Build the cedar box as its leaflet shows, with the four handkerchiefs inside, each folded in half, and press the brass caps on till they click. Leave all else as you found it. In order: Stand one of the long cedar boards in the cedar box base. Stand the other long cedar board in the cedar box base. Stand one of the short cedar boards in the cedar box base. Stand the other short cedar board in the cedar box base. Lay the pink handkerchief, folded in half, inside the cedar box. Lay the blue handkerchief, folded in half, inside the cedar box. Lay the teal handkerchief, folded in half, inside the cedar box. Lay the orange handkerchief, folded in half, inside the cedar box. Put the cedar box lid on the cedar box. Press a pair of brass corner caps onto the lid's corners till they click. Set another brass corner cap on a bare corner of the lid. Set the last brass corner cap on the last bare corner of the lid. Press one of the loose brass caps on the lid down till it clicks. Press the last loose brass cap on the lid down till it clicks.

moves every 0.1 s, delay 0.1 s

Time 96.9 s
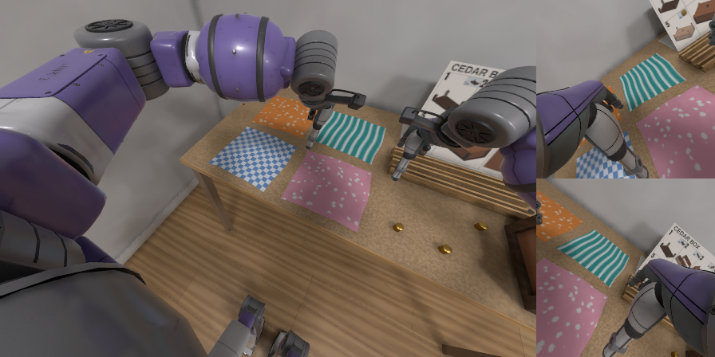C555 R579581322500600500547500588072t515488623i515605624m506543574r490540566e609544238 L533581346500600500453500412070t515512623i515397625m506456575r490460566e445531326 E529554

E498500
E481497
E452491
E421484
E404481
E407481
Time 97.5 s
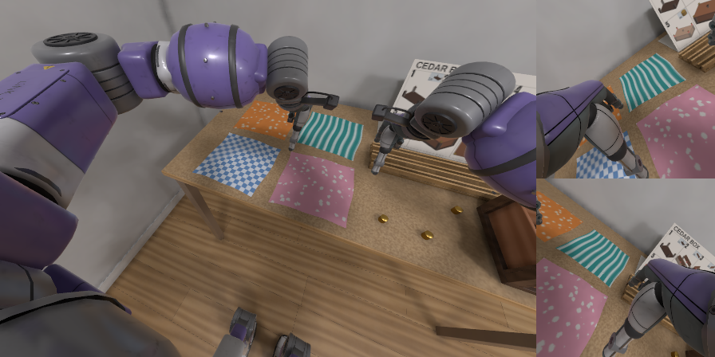C552 R558582336500600500528500596072t515488623i515605624m506543574r490540566e605545259 L509582350500600500472500404070t515512623i515397625m506456575r490460566e427532312 E517552

E433487
hold
hold
hold
hold
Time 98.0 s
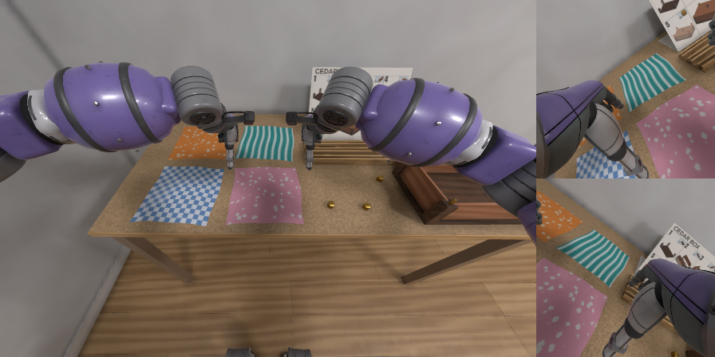C549 R526583347500600500499500600072t515488623i515605624m506543574r490540566e593546287 L474583347500600500501500400070t515512623i515397625m506456575r490460566e406533287 E500549

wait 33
Ri500498501 Lt500497501i500501500
R500503500t500506502i500488502 L500503500t500489501i500506501
R499507500t500511501i500483501 L499507500t500484501i500511500
R499512500t500511501i500487500 L499512500i500508499
R499516500t500511500i500490500 L499515500t500489500i500505499
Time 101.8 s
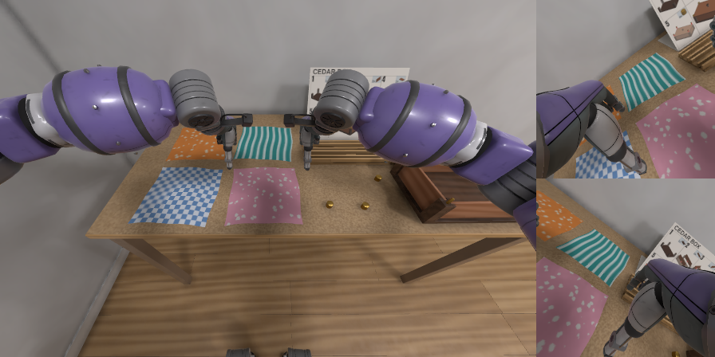C549 R525586347500600500499500600053t515498625i515589625m506543574r490540566e592548287 L474586346500600500501500400049t515497624i516409626m506456575r490460566e406535287 E500549

R499520499t500511500i500489500 L499520499t500488500i500507499
R498523500t500512500i500494500 L498523499t500493500i500512500
R498525500t500511500i500495500 L497525499t500496500i500511500
R498525500t500501500i500496500 L498525500t500497500i500505500
R498525499t500509499i501485498m500500498r500500498 L499525499i500503500e501509499
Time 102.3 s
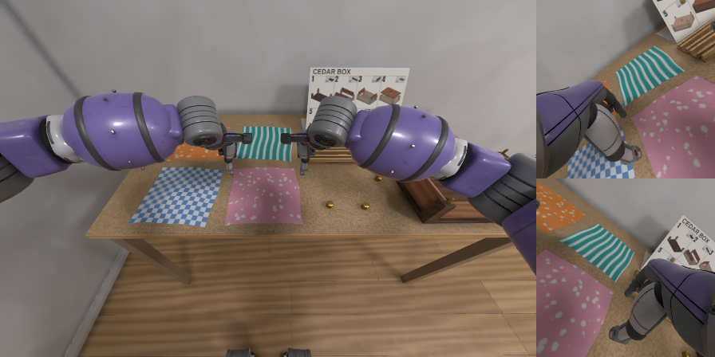C549 R524598347500600500499500600033t515512625i515578625m506543574r490540566e592554286 L473598346500600500501500400033t515487624i516422625m506456575r490460566e406541286 E500549

R498525499t500502500i500499500m500501500r500500499 L499524499t500497500
R499524500t500503500m500500501 L498524499t500499500i500503500m500500499
R498525499m500500501r500500501e498508498 L498526499t500494499i500508499m500500498r500500498
R498524500t500501500 L498525500t500499500i500499500m501500500r500500501
R498525500 L498524500m500500501r500500501
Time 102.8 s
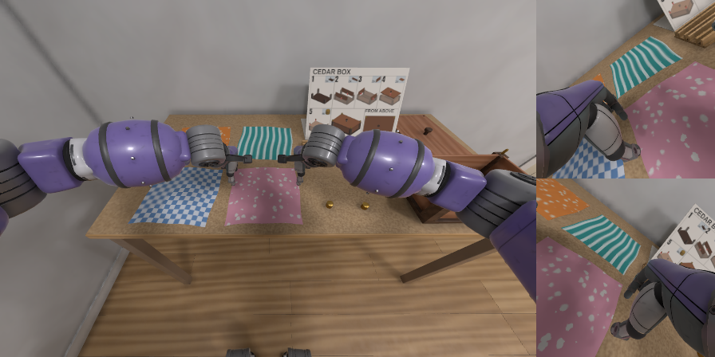C549 R523610347500600500499500600030t515516625i515577625m506543574r490540566e590559285 L472610346500600500501500400025t515482624i516427625m506457573r490460565e407547285 E500549

R498525499500499500500 L498524499m500500501
R498524499 L498524499
R499521500 L498521499500499500500e503508500
R499517500 L499517500e503505500
R499512500 L499512500i499500500
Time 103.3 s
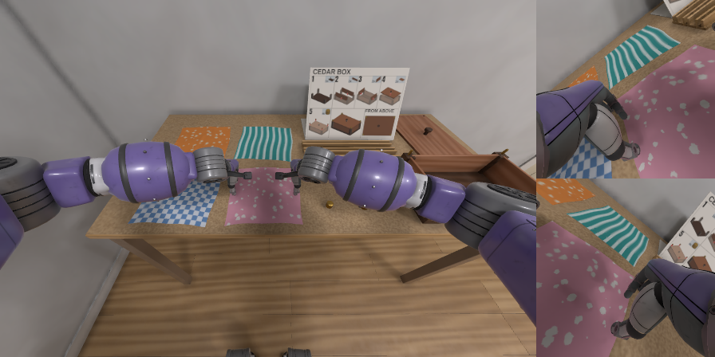C549 R523622346500600500498500600029t515516624i515577625m506543574r490540566e588564283 L471622345500600499502499400029t515483624i516423625m506457574r490460566e408552285 E500549

R499509500 L499509499
R500506499 L500506499
R500501500
hold
hold
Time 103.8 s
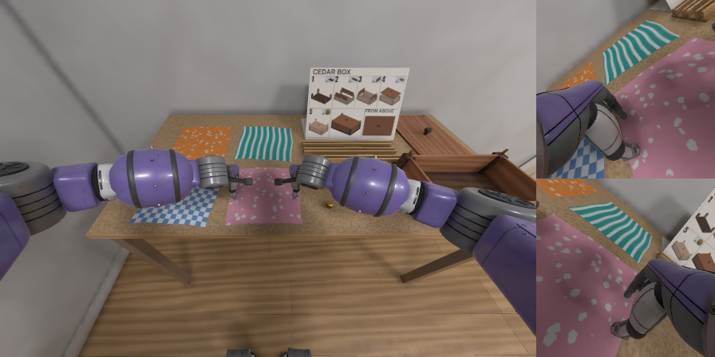C549 R522625346500600500498500600029t515516624i515577625m506543574r490540566e587566283 L471625345500600500502500400029t515484624i515422625m506457574r490460566e408554284 E500549

R500501500
R500502500 L500502500
R500504500 L500504500
R500505500 L500505500
R500506500 L500506500
R500506500 L500506500
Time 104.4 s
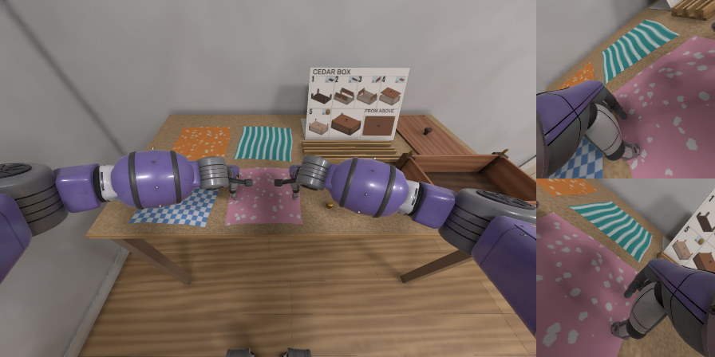C549 R522627346500600500498500600029t515516624i515577625m506543574r490540566e587567282 L471627345500600500502500400029t515484624i515422625m506457574r490460566e409555284 E500549

R500504500 L500504500
R500503500 L500502500
L500501500
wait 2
Rt500505500i500495500 Lt500495500i500505500
hold
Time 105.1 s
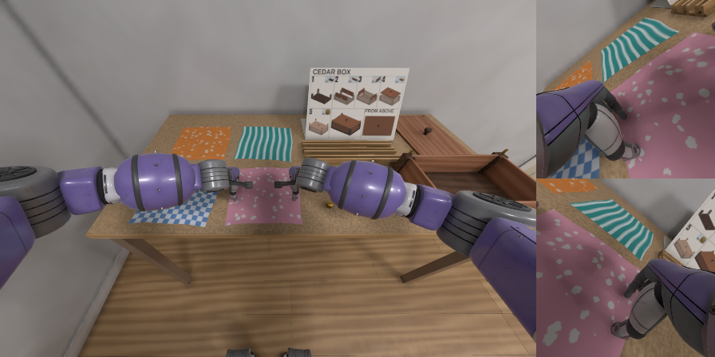C549 R522629347500600500498500600029t515516625i515577625m506543574r490540566e587567282 L471629345500600500502500400028t515483624i515423625m506457574r490460566e409555284 E500549

Ri500495500 Lt500495500i501505500
Rt500506500i500495500 Lt500496500i501506500
Ri500495500 Lt500496500i500506500
Rt500505500i500494500 Lt500496500i500506500
Rt500507500i500494500 Lt500496500i500506500
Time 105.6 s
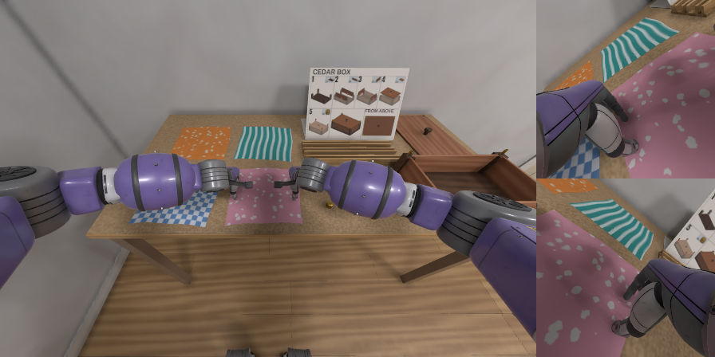C549 R522628347500600500498500600023t515519625i515571626m506543574r490540566e587567282 L471629346500600500502500400018t515476625i515429626m506457574r490460566e409555284 E500549

Ri500493500 Lt500496500i500507500
Rt500507499i500493499 L500501500t499495500i500508500
Rt500503499i500493499 Lt500495500i501509499
Ri500494500 Lt500495500i501510499
Lt500495500i501509499
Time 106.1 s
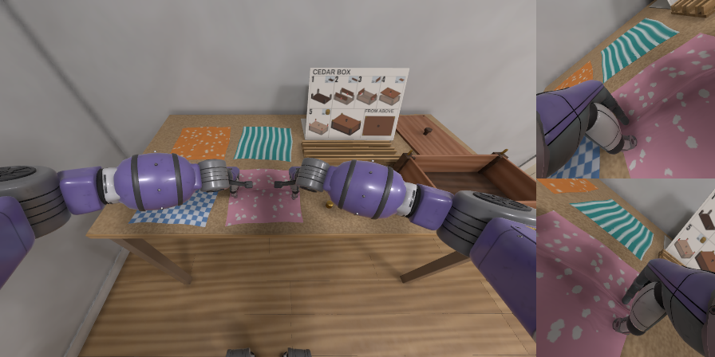C549 R522628346500600500498500600016t515522625i515562625m506543574r490540566e587567282 L471628346500600500502500400008t515469625i515436626m506457574r490460566e409555284 E500549

Ri500495500 Lt500495500i501507500
Ri501494500 Lt500495500i501508500
Ri501493500 Lt500495500i501508499
Ri501492499 L500502499500500500500t500495500i502510498
Ri501491498 Lt500495500i502509498
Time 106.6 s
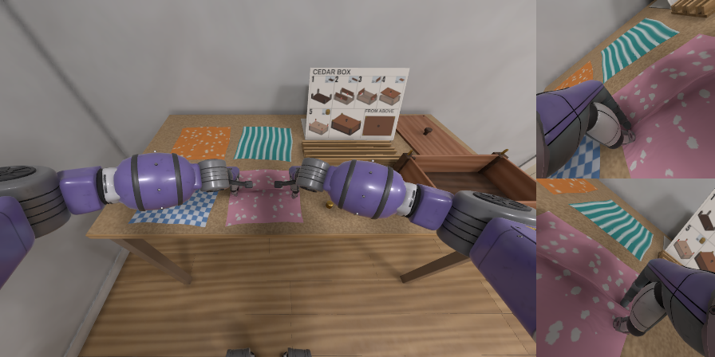C549 R522628347500600501498499600012t515524624i516558627m506543574r490540566e587567282 L471628346500600500502500400000t515462625i516445627m506457574r490460566e409556284 E500549

Ri501491498 Lt500494500
Lt500493499i500503499
Rt501506499i501495498 Lt500493499
Rt502520495i503485493m500500497r500500498 Lt501492497i501509497r500500499
R500501500t503530490i505477487r500500497 Lt502480491i504521491m500500497r500500497
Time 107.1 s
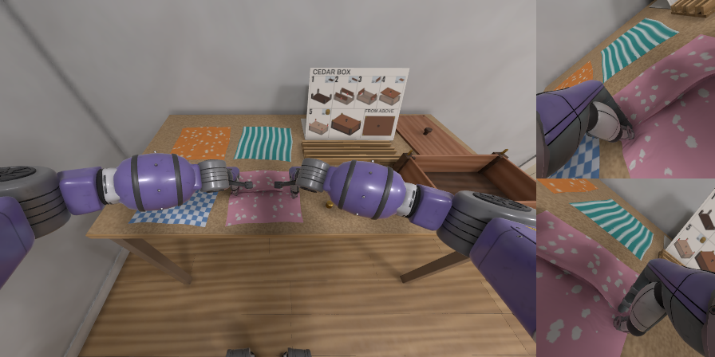C549 R522629346500600500498500600002t515527624i518544623m506543574r490540566e587567282 L471628345500600500502500400000t515458626i517447626m506457574r490460566e409556284 E500549

Rt503529489i505477485m500500497 Lt504471485i506530484
Rt503528489m500500497r500500497 Lt504469484i506531483m500500497r500500497
Rt504528489m500500497r500500497 Lm500500497r500500497
Rt505528488m500500497 Li506531483m500500497r500500497
Rt506528488i505477485m500500497r500501497 Lm500500497r500500497
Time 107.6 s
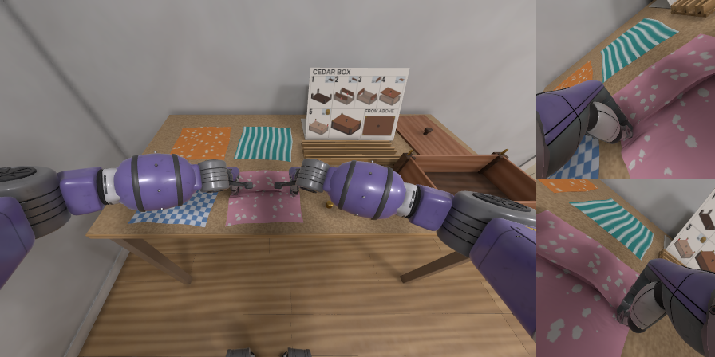C549 R522629346500600500498500600000t513535623i518541622m506543568r490540561e587567282 L471629345500600500502500400000t513457624i517450625m506456569r490460561e409556284 E500549

Rt506528488m500500497 Lm500500497r500499497
Rm500500497r500501497 Lm500500497
Rm500500497r500501497 Lm500500497r500499498
Rt506528488m500501498 Lm500500497r500499498
R500498500r500501499 L500499501m500499498
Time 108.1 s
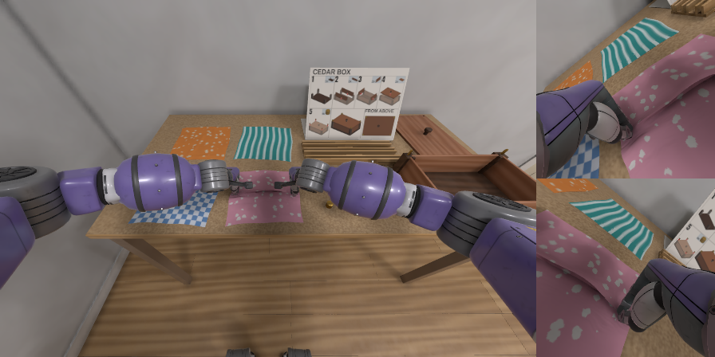C549 R522629346500600500498500600000t512535623i518542622m506544564r490542557e587567282 L471629345500600500502500400000t513457624i517450625m506456565r490458558e409556284 E500549

R500496500m500501499r500501499 L500496500m500499498r500499499
R500492500 L500492500m500499499r500499499
R500489500 L500488500
R500487500e503492504 L500486500
R500486500 L500486500
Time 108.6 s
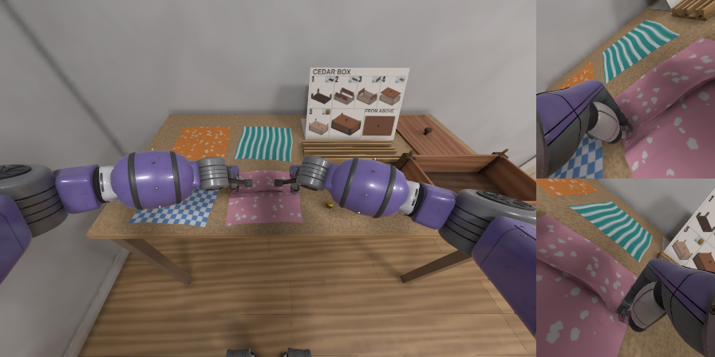C549 R522625346500600500498500600000t511536623i518542622m506545563r490543555e588565283 L471625345500600500502500400000t512457624i517450625m506455563r490457556e408554284 E500549

R500486500i505479487 L500487500e498491502
R500486500i504479487 L500486501t505479491i504521490m500500501r500500501
R500488500 L500488500
R500491500t505520493i503486492m500501498r500501498 L500491500t505481492i504519492m501500500r499500500
R500494500t504511497i501494497m500501497 L500494500t504487494i503514494m500499497r500499498
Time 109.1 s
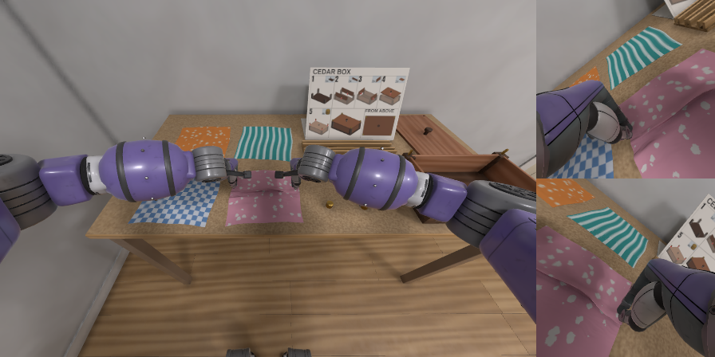C549 R522618346500600500498500600000t511537623i518542623m506545563r490543555e589562284 L471618345500600500502500400000t513457624i517449625m506455564r490457556e407550284 E500549

Rt503502500i500503501r500501498 Lt503494497i502507498
Rt502499500i500504501m500500501r500500501 Lt501500499i500497501m500500501r500501501
Rm500499504r500499503 Lm500502507r500503505
Rm500498505r500498505 Lt501495498i500501499m500502508r500503507
Rm500499505 Lt501497499i501500500m500501506
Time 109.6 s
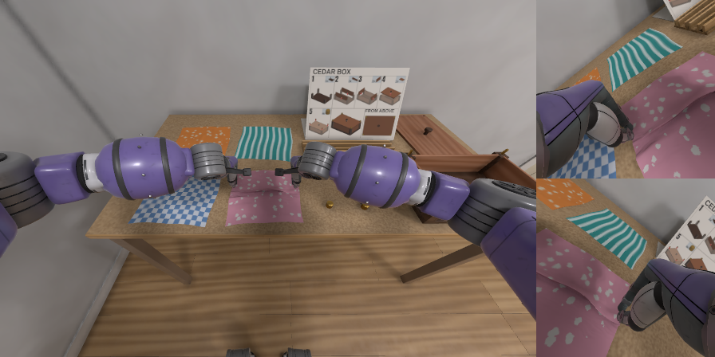C549 R522617346500600500498500600000t513535623i518548624m506545563r490543556e589562284 L471617345500600500502500400000t514460624i518448626m507456566r490459558e407549284 E500549

Rt501501500r500499503 Lt500509502i499486503m499502512r500502507
Ri500499500m500500502 Lt499529503i500464503m498492534r500503524
Lt500541501i502453499m498457552r498475553
Rt501501500m500500501r500500501 Lt501541497i504459495m498443542r498446554
Lt502527496i503475495r498435531
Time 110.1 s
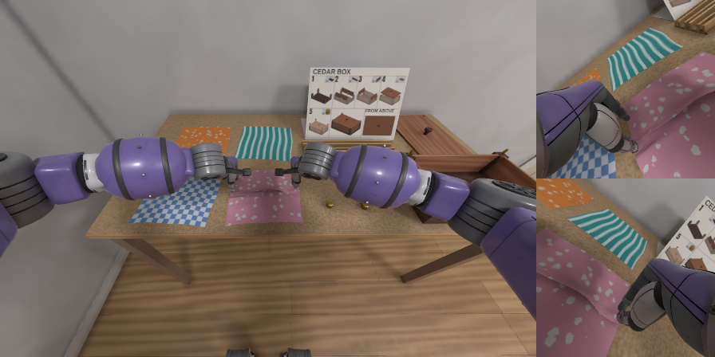C549 R522617346500600500498500600000t514535623i518548624m506544567r490541560e589562284 L471617345500600500502500400054t514492627i519412628m504434617r489452605e407549284 E500549

Rt501502500i500499500 Lt501514497m501479502
Ri500498500 Lm500488499
Lr500493498
Rt501501500i499501500m500499501
Rt501491502i499511503m500498511r500498504 Li500501500m500498500
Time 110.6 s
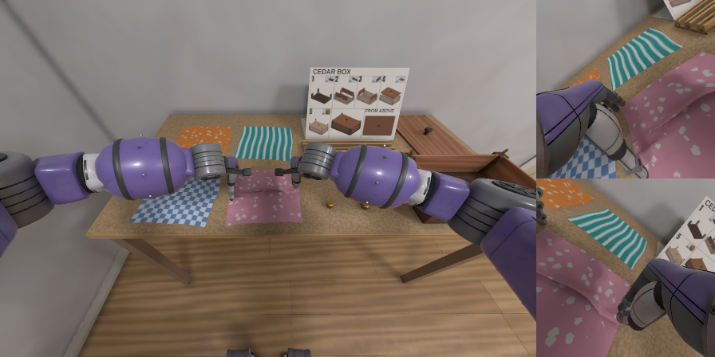C549 R522617346500600500498500600000t514535624i518547624m506544568r490542560e589562284 L471617345500600500502500400096t515512623i521394624m504395625r487394622e407549284 E500549

Rt501476503i499533504m499509536r500498527
Rt500461501i501546501m498537552r498522554
Rt500463497i503541497m498561542r497557554 Li500499500
Ri503521497m499552519r498566530
Rt501489497i503511497r500537507
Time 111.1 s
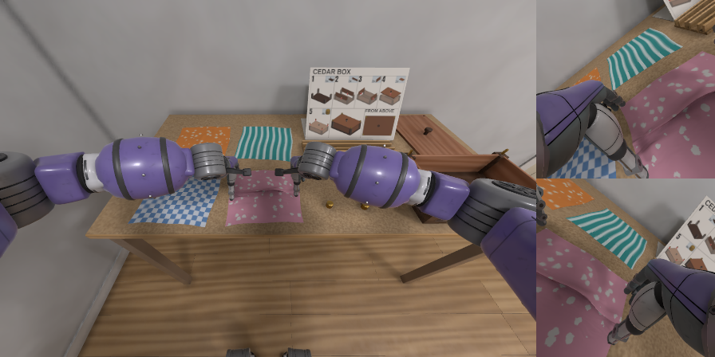C549 R522617346500600500498500600091t515492624i519599626m504597626r487589623e589562284 L471617345500600500502500400096t515513623i521394624m504394625r487393621e407549284 E500549

Ri502505499m500510499r500514498
Rt500498500r500507499
Ri500502500
R500501500t500510501i500492501m500494500r500495500 L500501500t500495501i500504501m500505500r500505500
R500503499t500510501i500489501m500489500r500488500 L500502499t500490501i500510501m500511500r500511500
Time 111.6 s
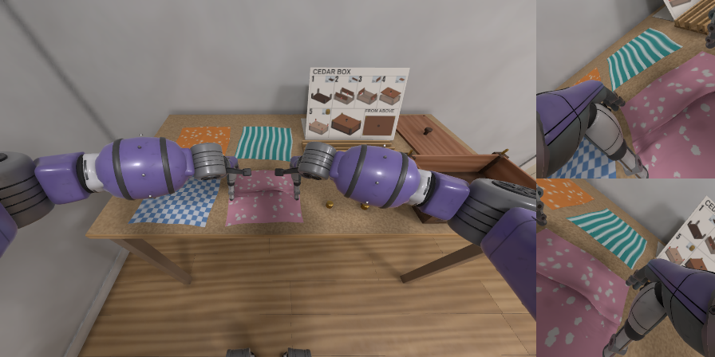C549 R522617346500600500498500600096t515488623i521605625m504606625r487606622e589562284 L471617345500600500502500400096t515512623i521394624m504394625r487393621e407550284 E500549

R499505498t500508501i500490500m500487500r500489500 L500505498i500512501m500513500r500513500
R499507497t500506500i500495498m500495500r500496500 L500507496t500493500i500505500m500506500r500506500
R500509497i500500499m500496500r500497500 L501509496501500500500i500501500m500501500r500504500
R500510497501500500500t500505500 L501509496t500493501i500503500m500502500
R500509497t500501500i501500500 L501509495t500497500i500501500m500501500
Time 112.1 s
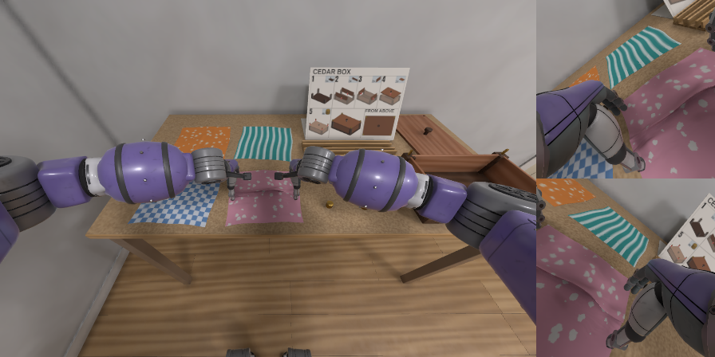C549 R522620345500600500498500600076t515501624i521592625m504593625r487593622e589564283 L471620344500600501502501400080t515501624i521405625m504405625r488407621e407552284 E500549

R500509497i500499500 L500509495t500496500i500501500
R500510497 L500510496t500501500i500501500m500501500
R500510497 L500510496
R500509497 L500510497501500500500
R500509498 L500510498m500501500
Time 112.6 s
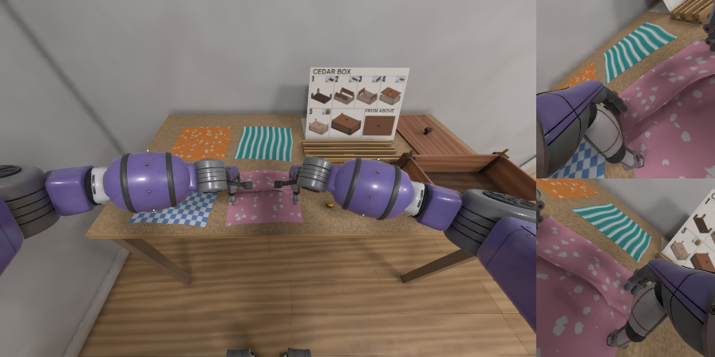C549 R522625343500600501498499600075t515502624i521592625m504592625r487592622e589567281 L471625342500600501502501400075t515498624i521408625m504407625r488407621e407555283 E500549

R500509499 L500509499e502502501
R500508500 L500508500
R500505500 L500504501
hold
hold
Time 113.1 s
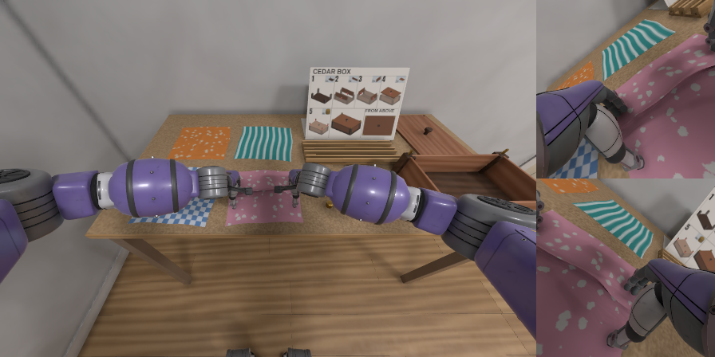C549 R522628343500600501498499600075t515502624i521592625m504592625r487592622e588568281 L471628342500600502502502400076t515499624i521408625m504408625r488407621e408556283 E500549

Rt500505500i500495500m500495500r500496500 Lt500496500i500504500m500505500r500505500
Rt500511500i500490500m500490500r500490500 Lt500490500i500510500m500510500r500511500
Rt500513500i500488500m500488500r500488500 L500502500t500488500i500512500m500512500r500513500
Rt500513500i500488500m500488500r500488500 L500502500t500487500i500512500m500512500r500511500
R500503501t500507500i500495500m500494500r500495500 Lt501500500i500505500m500505500r500505500
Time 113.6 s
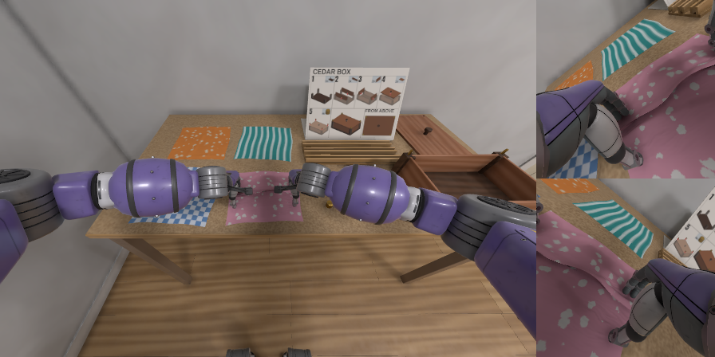C549 R522628343500600501498499600057t515508624i521579625m504581625r488580622e588568281 L471628341500600501502501400058t514494624i521421625m504420625r488421621e408556283 E500549

Rt500499500i500496500m500495500r500496500 Li500504500m500504500r500503500
Rt501504500i500498500m500499500r500496500 Lt501489500i500505500r500505500
Rt501518499i500491499m500497500 Lt502475498i500511498m500505499
Rt502531496i500485498m500494499r500497500 Lt503463494i499517496m500508498
Rt503535493i500482496m500491498r500497500 Lt503466493i499515496m500510498r500504500
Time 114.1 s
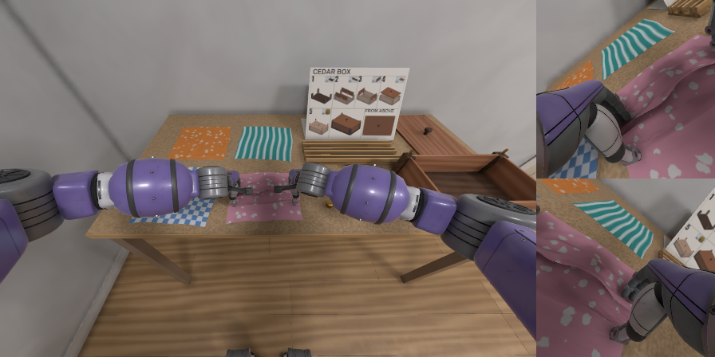C549 R522628343500600501498499600041t514516624i521569625m504575625r488574622e588568281 L471628341500600501502501400029t516475623i521434624m504428624r488427621e407556283 E500549

Ri500487497m500490498r500494500 Lt501483496i500511498m500510499r500508500
Rt501508498i500494499m500491499r500491500 Lt499501501i500504501m500507500r500510500
Rt499494503i500500501m500494501r500491500 Lt499508504i500500502m500505501r500510500
Rt498491504i500501502r500493500 Lt499509503i500499502r500508500
Rt499491503m500497501r500494500 Lt499507502m500503501r500506500
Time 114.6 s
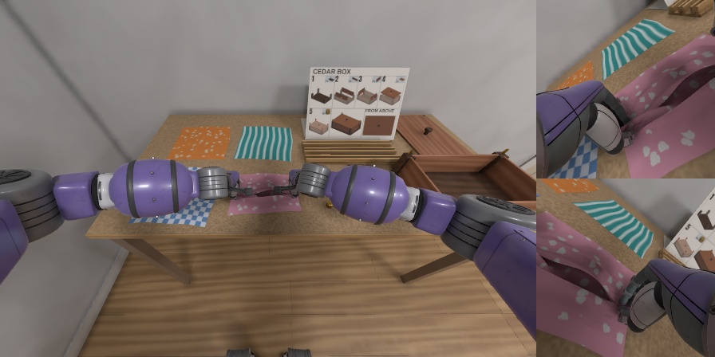C549 R522629343500600501498499600011t516536621i521558623m504566624r488562622e588568281 L471629341500600502502502400011t516466622i520442624m504437624r488440622e408556283 E500549

Rt499494502 Lr500504500
R500502499500500500500r500497500 Lt500503501
Rr500498500 Lr500502500
Rt500496501i500500501m500498500r500498500 Lt500502501i500499501
Rt500496501i500501501 Lt500502501
hold
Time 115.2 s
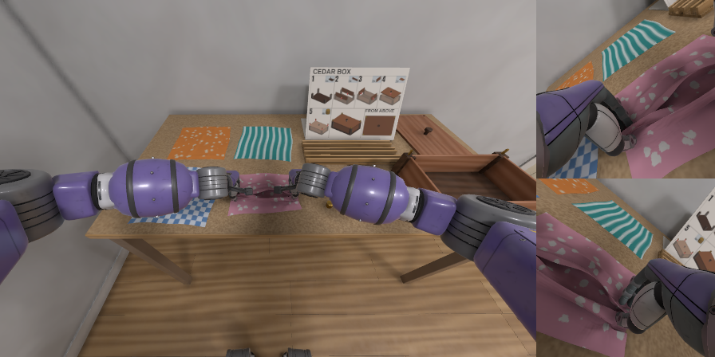C549 R522628344500600502498498600015t515531623i521559625m504564625r488557622e588568281 L471628342500600502502502400014t515469623i520442625m504439625r488445622e408556283 E500549

Rm500498500r500499500 Lm500502500r500501500
Li500501500
Rt500502500i500498500m500496500 Lt500497499i500504499m500503499r500501500
Rt501513496i500492497m501494498 Lt501486496i500509497m500506498r500501500
Rt502523492i499486495m501490497 Lt502476491i500515494m500509497
Rt503524490i499486494m501490496r500498500 Lt503475490i499514494m500509497r500501500
Rt502518492 Lr500502500
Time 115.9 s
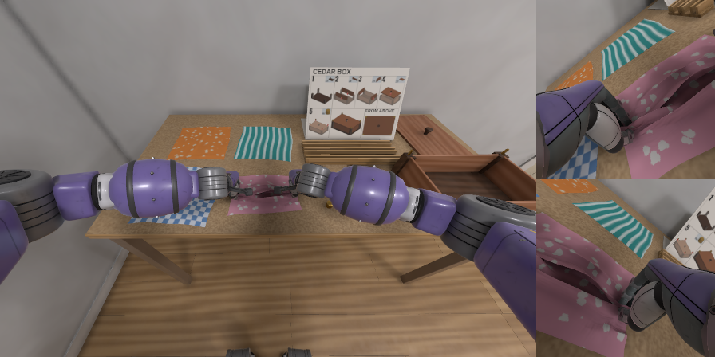C549 R522629343500600502498498600000t516541621i520554623m505556623r488556622e588568281 L471629341500600502502502400000t516461621i521447624m504447623r488447622e408556283 E500549

Rt503518492i500486495m500495499r500497500 Lt503479491i499514494m501505498r500502500
Rt503519492m500494499 Lt503479491i500516494m501505499r500503500
Ri500485494m500493498r500498500 Lt503478490m501506498
Rt502521491i499484494m500493498r500497500 Li499517493m500506498r500503500
Rm500492497 Lt503476490i499518493m500507498
Rt502521490i495484493r500497499 Lm500507497r500502500
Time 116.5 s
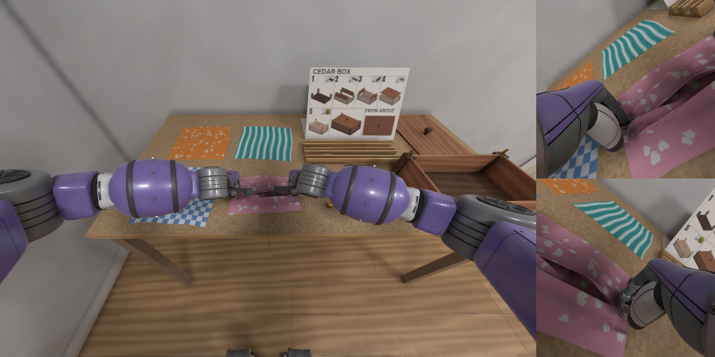C549 R522628344500600502498498600000t516543621i525551624m504554624r487551622e588568281 L471628341500600502502502400000t515461622i520447625m504449624r488451622e407556283 E500549

Rt503521490i493486494m500491497r500497499 Lt503475489i498519492r500502500
Rt503521490 Li496520492m501508497
Ri495485493 Lt502475488i496520491
Rt507521490i502482492m501490495r500499500 Lt503474488i497521491
Lm500508496
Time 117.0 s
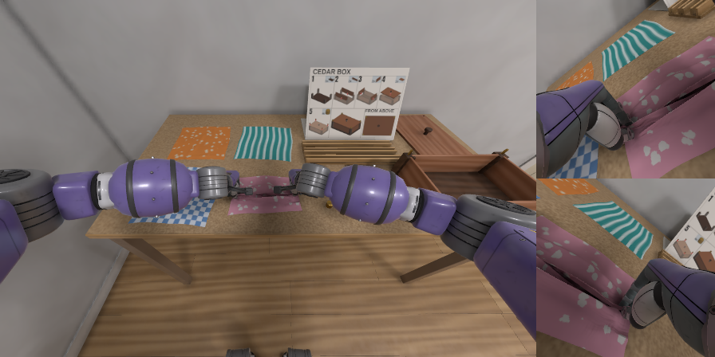C549 R522628344500600502498498600000t512544621i522551625m503555626r487548621e588568281 L471628342500600502502502400000t515460623i521447626m504451624r488453622e407556283 E500549

Rt506521490m501490495
Lt503472487i497521490
R501503499i499482492m501489495e501497501 L499502500m502508496
R501500499 L499500500
R501497499t507522490 L499497500i497522490
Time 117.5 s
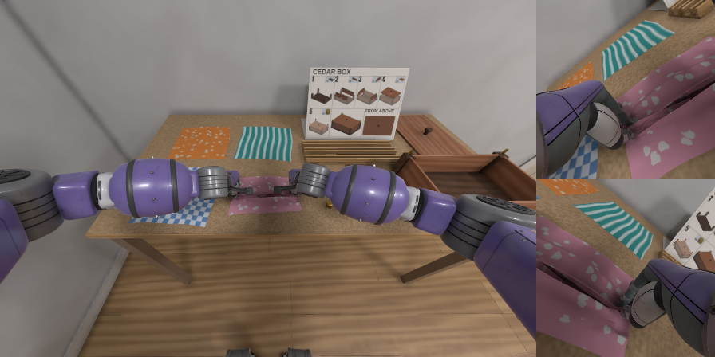C549 R522628343500600502498498600000t512544621i522551625m503554626r487547621e588567282 L471628341500600502502502400000t516460623i522447626m505451625r488453622e407556283 E500549

R501493500 L500493500
R501489500i497482492m502489495 L500488500
R500487500t506523489 L500487501
R500487500i497481491 L500487501
R500487500m501489494 L500488500
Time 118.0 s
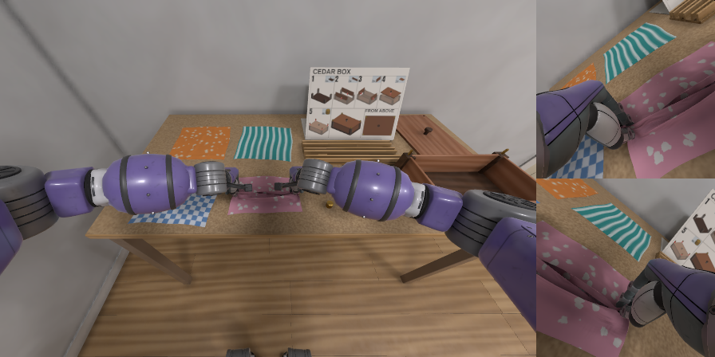C549 R522623343500600501498499600000t512544622i522550626m504554626r487547621e589565282 L471623341500600502502502400000t516461623i522448626m505451625r488453622e406553283 E500549

R501487500 L500487500
R500488500m501488494 L500487500
R500488500 L500488500
R500490501 L500491500
R500493501 L500494500
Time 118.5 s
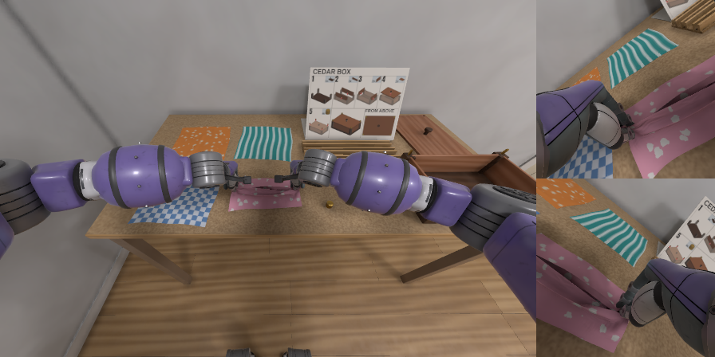C549 R522616343500600502498498600000t513544622i521550626m505554627r487547621e590563283 L471616341500600502502502400000t516461623i522448626m505451625r488453622e405551283 E500549

L500497500e500495502
Rt506524488
hold
hold
hold
hold
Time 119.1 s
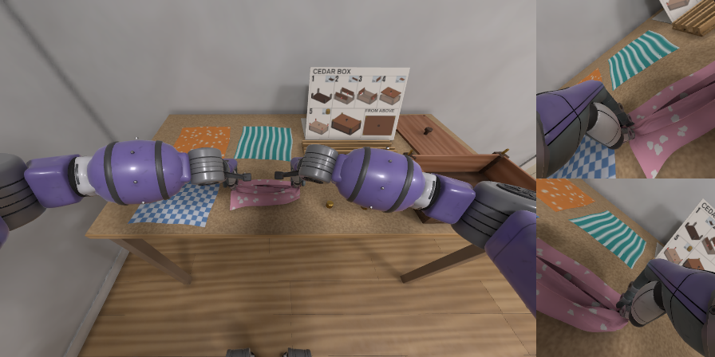C549 R522615343500600501498499600000t512544622i521550625m505554627r487547621e590562283 L471615341500600502502502400000t516461623i522448626m505451625r488453622e405549283 E500549

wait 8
R500503501 L500503501
R500506502 L500506502
R500509503e498500501 L500509502
R500511504 L500511502
R500513505 L500513503
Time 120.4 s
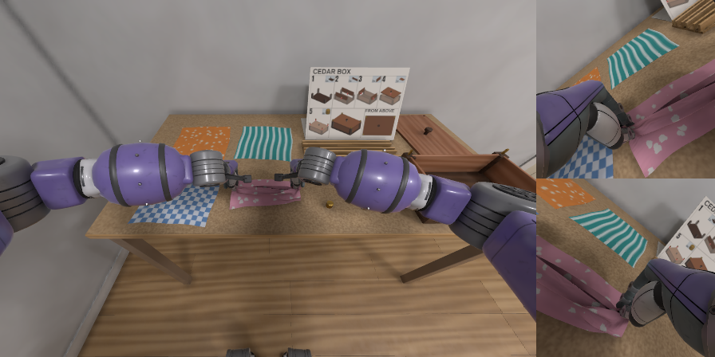C549 R522620345500600501498499600000t512544622i521550625m505554627r487547621e589563283 L471620342500600502502502400000t516461623i522448626m505451625r488453622e406551283 E500549

R500514505 L500513504
R500512505 L499513504
R500512504 L499513503
R501510503 L500510503
R501508503 L500507502
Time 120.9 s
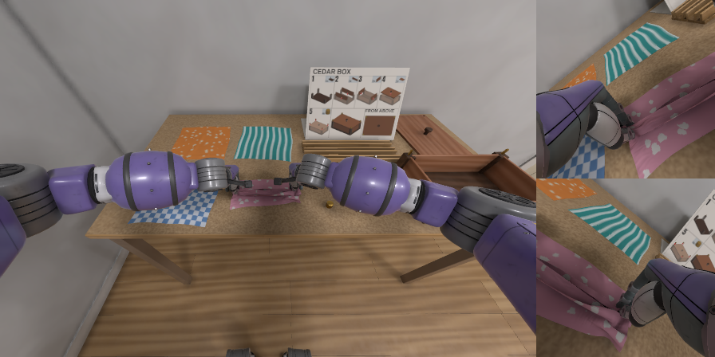C549 R522625347500600501498499600000t512543622i521550625m505554627r487547621e587566283 L471625344500600502502502400000t516461623i522448626m505451625r488453622e408554284 E500549

L500504501
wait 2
R500500500
hold
Rt505517492i498488494m499493495r500504501 Lt502479491i497515493m499503497r500496500
Rt504500499i500506500m499503497r500507500 Lt500496498i498500499m499492500r499486502
Rt503487502i500513500m499511499r499520502 Lt499510501i499489500m499486501r500484500
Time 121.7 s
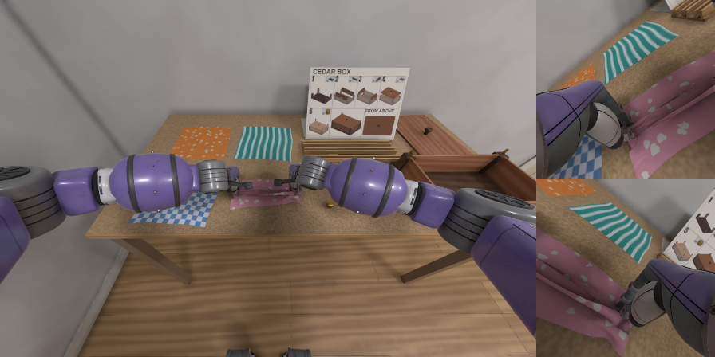C549 R522626347500600501498499600000t511544622i520551625m504555626r487549622e587566283 L471626344500600502502502400000t516460623i521447626m504451625r488451622e408555284 E500549

Rt504483503i501515501m500511499r500515500 Lt500513501i501490498m500488500
Rt502484503i500511500r500510500 Lt500514502i501488499m500489500r501493499
Rt500493501i500505500m500503500 Lt500506501i500494500m500494500r500495500
Rt500499500i500500499 Lr500497500
Lt500499500m500500501
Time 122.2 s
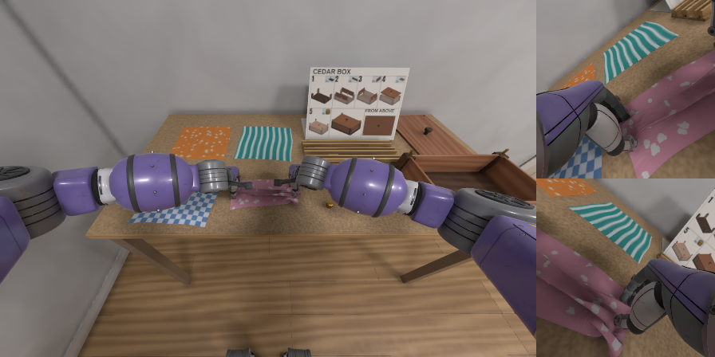C549 R522626347500600501498499600024t515527624i521566626m504566625r487566622e587566283 L471626344500600502502502400024t515473625i521434625m504434625r488434622e408555284 E500549

Li500501500
Lm500501500
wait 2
R500498500 L500498500
R500495500 L500495500
R500492500 L500491500
R500490500 L500490500
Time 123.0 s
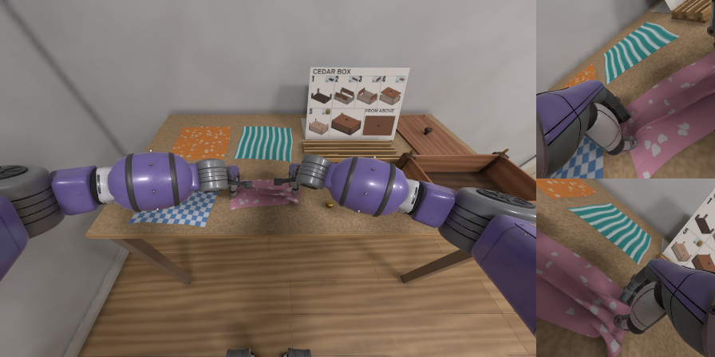C549 R522625347500600501498499600023t515528624i521565625m504566625r487566622e587566283 L471624344500600502502502400022t515472624i521434625m504435625r488434622e408554284 E500549

R500489500 L500489500
R500489500 L500489500
R500490500 L500490500e499492502
R500493500 L500493500
hold
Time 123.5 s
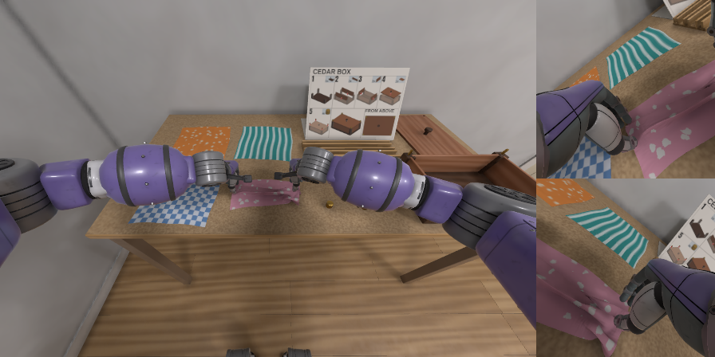C549 R522619347500600502498498600023t515528624i521565625m504566625r487566622e588564284 L471619344500600502502502400022t515472624i521434625m504435625r488434622e407551284 E500549

hold
hold
R499500502t500505500i500496500m500495500r500494500 L501500503t500495500i500505500m500505500r500505500
R498500504 L502501506
R497501507m500495500r500494499 L503501509499500500500t500495500i500506500m500505500r500505500
R497502510t500504500i500496500m500495500r500496499 L503501511t500495500i500505500m500504500r500505500
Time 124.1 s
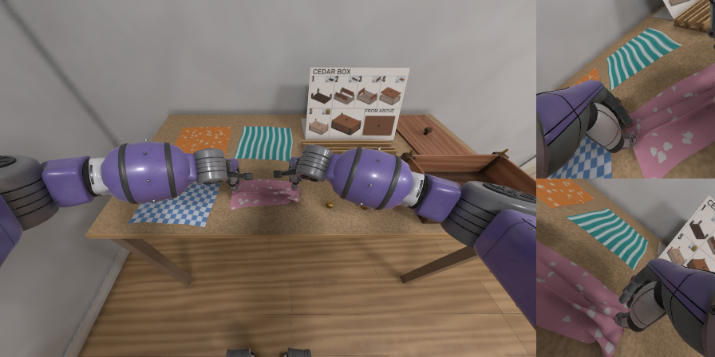C549 R521620349500600501498499600014t515533624i521561625m504561625r487560622e587564284 L472620347500600501502501400011t515467625i521440626m504440625r488439622e408551285 E500549

R496502510499500500500t500504500e492497507 L503501513t500494498i500504499m500502499
R496502510t500499500i500501500m501500500 L503501513t500499500i500502500m500502500
R496503510t500505498i500498499m501498499 L504501513t500497499i500503499m500501500
R496504509t500501500i500499500m500499500 L504501513500500500500t500492497i500505498m500503499
R497506507t500503499 L503504512t500500501i500499500m500501500
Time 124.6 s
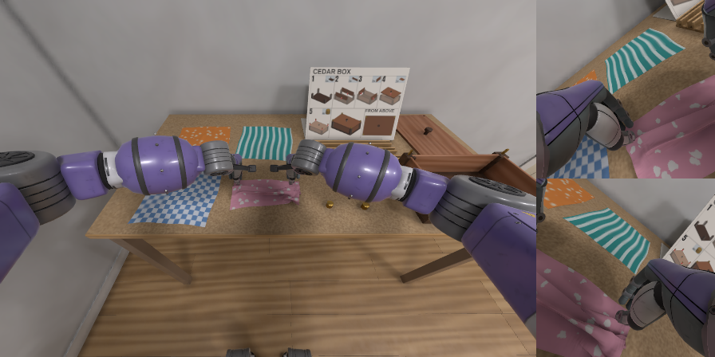C549 R519621354500600500498500600006t515537623i521559625m504558625r487558621e582563287 L474620353500600501502501400001t515461623i521446624m504443625r488442622e413551288 E500549

R498508505t501508498i500496499m500498500 L503507510
R499510503t501515495i500492497m500496498 L502511506m500499501
R500511501t501512496i500494498 L501512503t500502500
R500511500t499492503i500503502m500502501 L500513501
R500510499t500494502i500503501m500502501 L500513500e504503501
